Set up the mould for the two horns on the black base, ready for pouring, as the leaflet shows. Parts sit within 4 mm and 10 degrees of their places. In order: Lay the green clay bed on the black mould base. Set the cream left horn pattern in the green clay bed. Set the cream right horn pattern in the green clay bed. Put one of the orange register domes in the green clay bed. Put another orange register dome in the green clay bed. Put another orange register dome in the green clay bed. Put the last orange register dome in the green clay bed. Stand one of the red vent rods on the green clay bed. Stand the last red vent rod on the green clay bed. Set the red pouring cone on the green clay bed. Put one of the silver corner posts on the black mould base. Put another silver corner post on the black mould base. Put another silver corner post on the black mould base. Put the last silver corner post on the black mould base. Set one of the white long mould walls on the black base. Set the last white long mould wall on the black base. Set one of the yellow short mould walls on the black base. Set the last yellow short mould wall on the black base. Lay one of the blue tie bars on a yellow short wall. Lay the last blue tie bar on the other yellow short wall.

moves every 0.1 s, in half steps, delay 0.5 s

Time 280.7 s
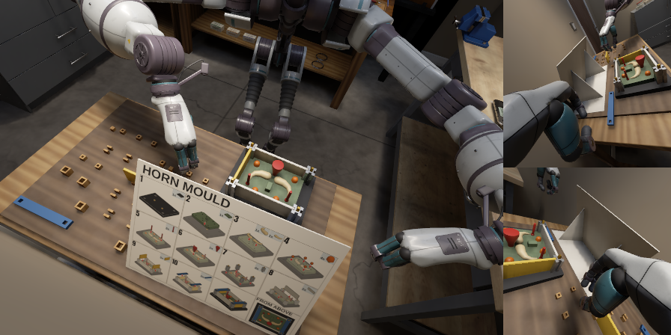C556 R472643348502600493524493403020t521538653i533578655m510578654e391593464 L593635286486599499599514509008t524462633i526421635m509446593e659610387

R441512484500538500500e501500498
R445518485500536500500e501504496
R452522485501532502500
R465526490501522502500
R479524494501514502500
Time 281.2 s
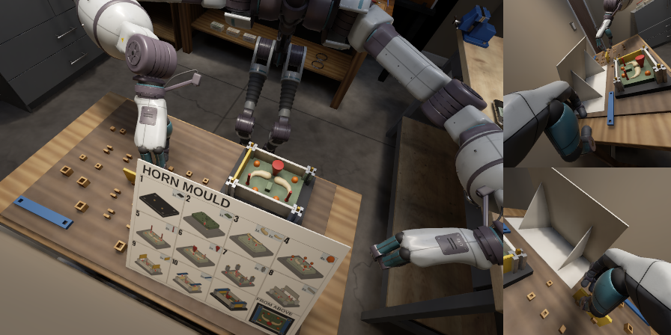C556 R455645344499600493486493401020t521538653i533578655m510578654e390593466 L593635286486599499599514509008t524462633i526421635m509446593e659610387

R491518498
hold
hold
hold
hold
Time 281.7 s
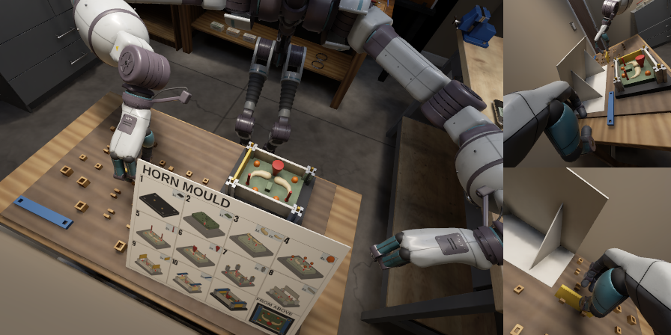C556 R445650341498600493463493407020t521538653i533578655m510578654e390594465 L593635285487599499599514509008t524462633i526421635m509446593e659610387

R500518500
R501534502
R501538502
R501526502
R500514500
hold
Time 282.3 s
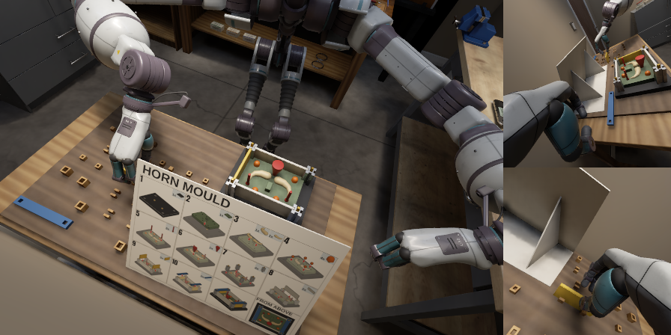C556 R444651341497600493462493408020t521538653i533578655m510578654e390595464 L593635286487599499599514509008t524462633i526421635m509446593e659610387

hold
Rt500501500i500498500m499498500
Rt500504500i500495500m499495500
hold
Rt500504500i500495500m500495500
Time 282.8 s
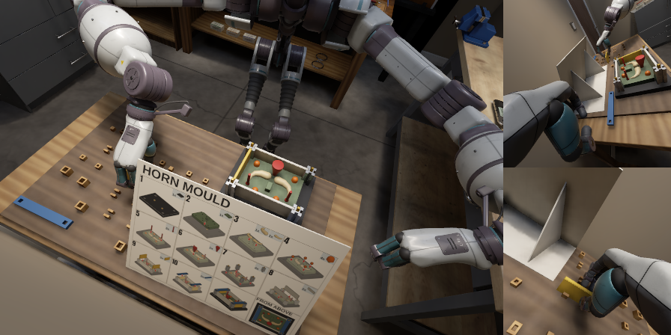C556 R444658341497600493462493408020t521538653i533578655m510578654e390598464 L593635286487599499599514509008t524462633i526421635m509446593e659610387

Rt500504500i500495500m500495500
Ri500495500m500495500
Rt500504500i500494500m500495500
Rt500499500i500494500m501500500
Rt500505499i500498499m500498499
Rt501514496i499495497m499495497
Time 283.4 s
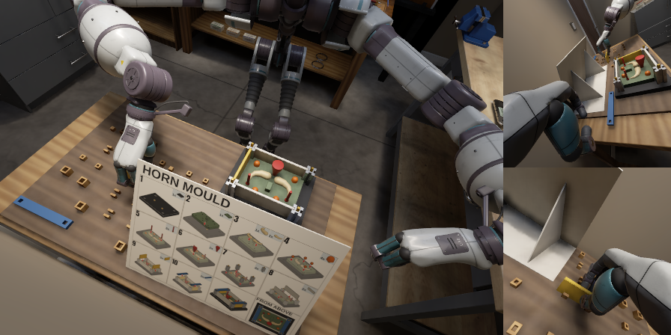C556 R444658341497600493462493408009t522543653i533572655m509571655e390598464 L593635286487599499599514509008t524462633i526421635m509446593e659610387

Rt502523492i498492496m499491495
Rt502522492i498490496m499490495
R502496499t502522492i497489496m499489495
R502484499t502521492e502488499
R502466501e501484502
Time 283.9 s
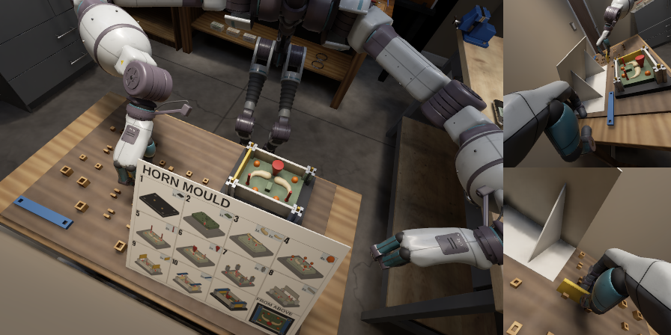C556 R444658341497600493462493408005t522543653i534568655m509569655e390598464 L593635286487599499599514509008t524462633i526421635m509446593e659610387

R508442500498498501500e501478502
R519428501500492500500e502474499
R545414497500482500500e507466489
R568418498500472500500e512468484
R587434499500466500500e515476474
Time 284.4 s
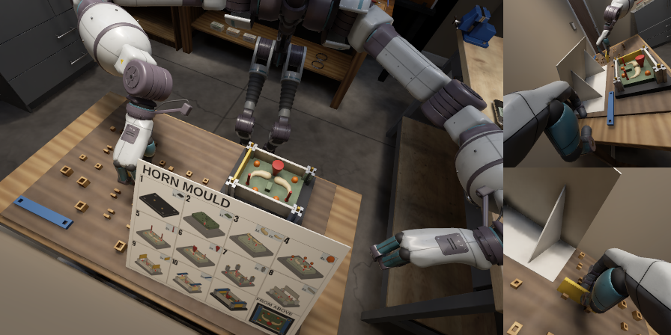C556 R444656341497600493462493408002t521546653i533569655m508568654e390597464 L593635285487599499599514509008t524462633i526421635m509446593e659610387

R593450497500462500500e518482469
R597466496500460500500e519484467
R594476494500460500500e519486467
R595482496499460498500e524490461
R595488496501462498500e525494459
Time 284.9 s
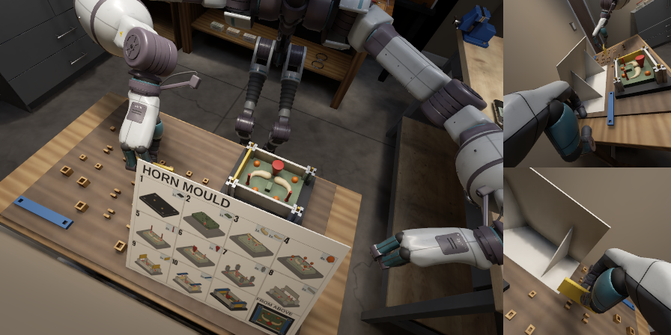C556 R455637341498600492476492403002t521546653i533569655m508568654e392590463 L593635286487599499599514509008t524462633i526421635m509446593e659610387

R597492496501462498500e527498456
R597496496500460500500e528498456
R595498496500460500500e528502456
R595500496499460498500e534504452
R596498494499462498500e536504452
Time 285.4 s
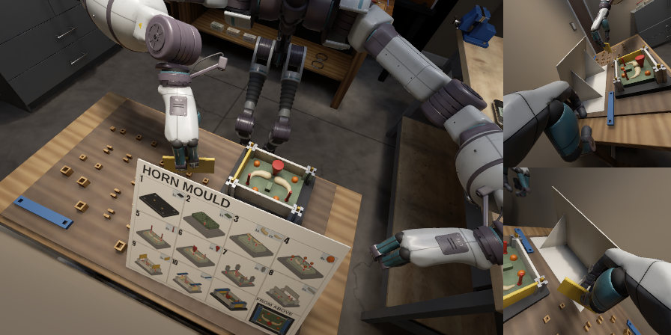C556 R482629340501600492514492401002t521546653i533569655m508568654e398585452 L593635286487599499599514509008t524462633i526421635m509446593e659610387

R597502496499462498500e540502446
R597502496500460500500e543508447
R597500496500460500500e546510446
R595500496502462499500e552508445
R595498496501462498500e558510443
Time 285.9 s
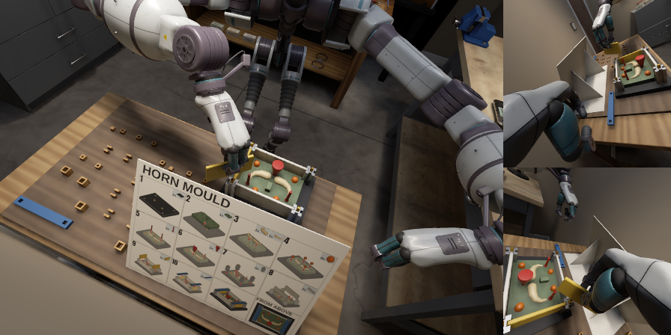C556 R507629338503600493547493412002t521546653i533569655m508568654e407585439 L593635286487599499599514509008t524462633i526421635m509446593e659609387

R597500496499460498500e558516445
R597504496499462498500e564522443
R591512496500464500500e563526447
R579520497500468500500e563524452
R554528498500478500500
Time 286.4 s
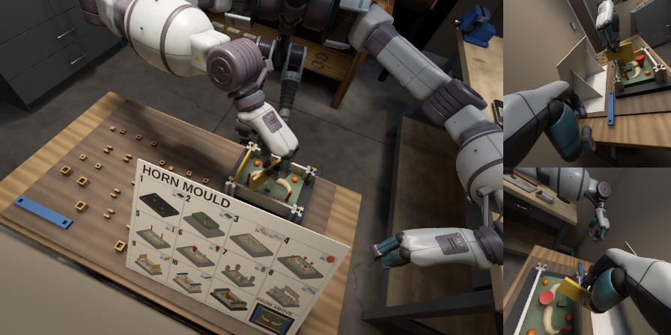C556 R530629337505600495572493431002t521546653i533569655m508568654e417586427 L593635286487599499599514509008t524462633i526421635m509446593e659609387

R531530499499488498500
R510520499499494498500
R502508499
hold
hold
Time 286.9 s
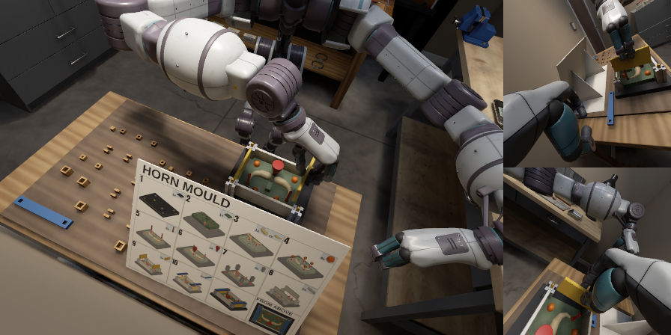C556 R553633336506600497591493459002t521546653i533569655m508568654e435592411 L594635286487599499599514509008t524462633i526421635m509446593e659610387

hold
hold
hold
R502500499501498502500
R504502499501496504500
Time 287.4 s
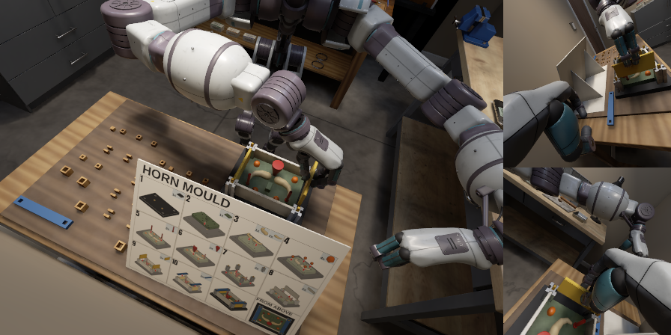C556 R555635336507600497592492462002t521546653i533569655m508568654e436595411 L593635286487599499599514509008t524462633i526421635m509446593e659610387

R506504498503494503500
R504508499
R499510498t501520492i498488495
R498512499
R498510501
R500512500
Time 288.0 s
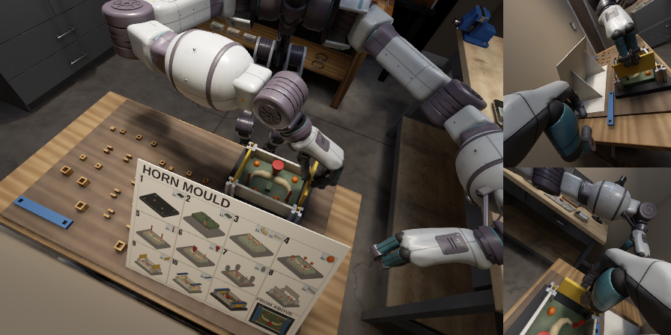C556 R555636336505600498593494464002t521546653i533569655m508568654e438595409 L593635286487599499599514509008t524462633i526421635m509446593e659610387

R500514500
R499516498
R499516498
R499518498
R499518498e495502504
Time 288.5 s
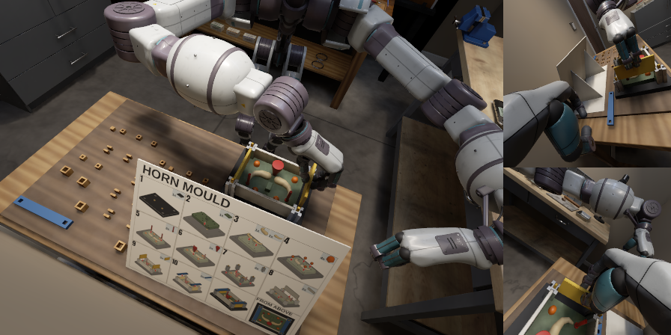C556 R556638336505600499593495464002t521545653i533568654m508568654e438596409 L593635286487599499599514509008t524462633i526421635m509446593e659610387

R498518499
R498514499
R499518498
R499520496t501521493m500491497
R499500498500500500500
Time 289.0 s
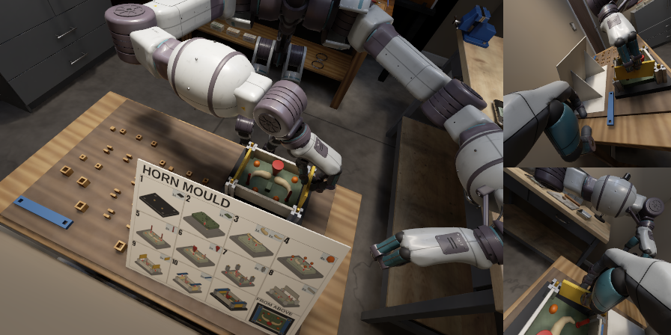C556 R556641336505600498593495464002t521545652i533568654m508567654e438598409 L593635286487599499599514509008t524462633i526421635m509446593e659610387

R497494497
hold
hold
hold
hold
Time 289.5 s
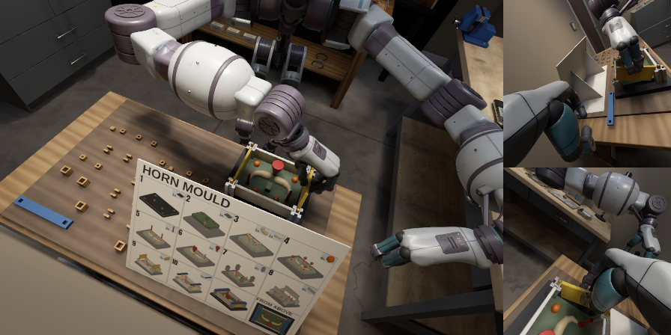C556 R556643336505600498593495464002t522545653i533568654m509567654e438598409 L594635286486599499599514509008t524462633i526421635m509446593e659610387

R499494496502500499500
R499486496
R499482498
R500480500
R500478500
R500480500i498489496m499490494
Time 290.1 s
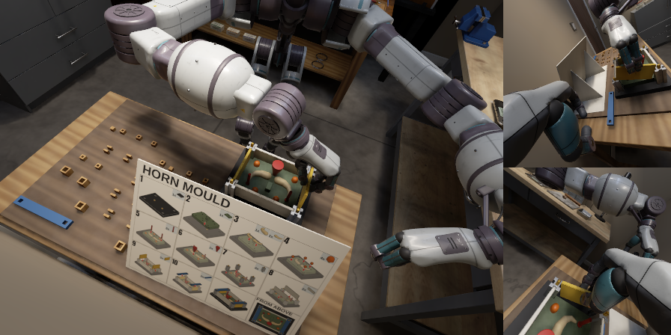C556 R556642336505600498593495464002t522545653i533568654m509568655e438598409 L593635286486599499599514509008t524462633i526421635m509446593e659610387

R500482500
R500482500
R500480500e499486502
R500480500e504484499
R499486498507500496500e502498499
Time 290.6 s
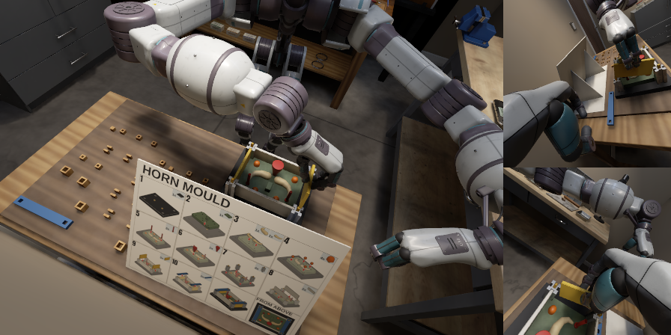C556 R555637335505600499593494464002t521545653i533568654m510568655e438596409 L593635286487599499599514509008t524462633i526421635m509446593e659610387

R499496496515500493500
R498502492522500491500
R500502492528500489500
R500502492528500489500
R498502494524500491500
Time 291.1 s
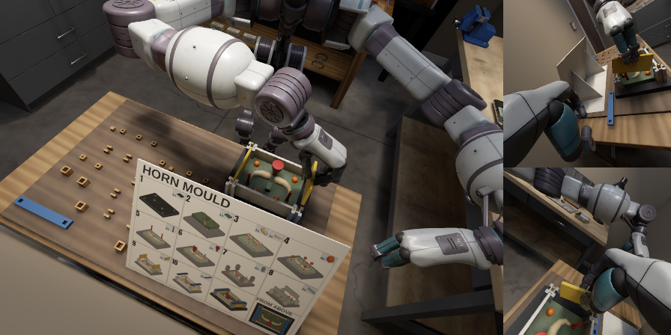C556 R555632335506600500593494464002t521545653i533568655m510568654e438594409 L593635286486599499599514509008t524462633i526421635m509446593e659610387

R498500494519500492500
R499502496513500494500
hold
hold
hold
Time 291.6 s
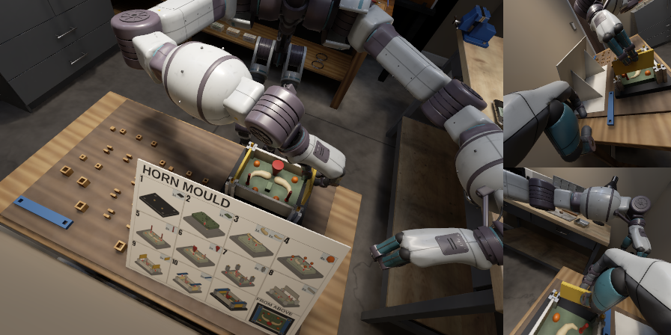C556 R555632335515596522593494463002t521545653i533568655m510568654e443600406 L594635286487599499599513509008t524462633i526421635m509446593e659610387

hold
hold
hold
hold
R501500502501504502500e498490501
